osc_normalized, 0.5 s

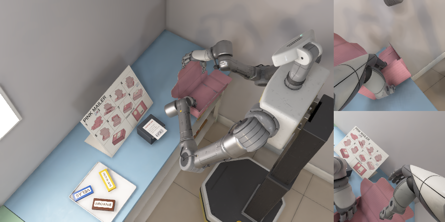R 551 -106 1078, 14 5 -99, 94 30 15, 91, tips 10 -3 134, 25 104 135, 7 104 135, -11 105 131. L 500 -34 805, -1 -22 -98, 4 97 -22, 21, tips 16 -33 133, 25 -70 135, 6 -71 134, -11 -72 131. Base. Camera -19 916 2527, 31 -43 -85, -80 -60 1

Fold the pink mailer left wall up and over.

[0.000, 0.000, 0.000, 0.000, 0.000, 0.000, -0.74, 0.000, 0.000, 0.000, 0.000, 0.000, 0.000, 0.000, 0.000, 0.000, 0.000, 0.000, 0.000, 0.000, 0.000, 0.000, 0.000, 0.000, 0.000, 0.95, -0.004, -0.046, -0.015, -0.003, 0.037, -0.013, 0.001, 0.029, -0.002, 0.000, 0.021, -0.006, 0.000, 0.000, 0.000]
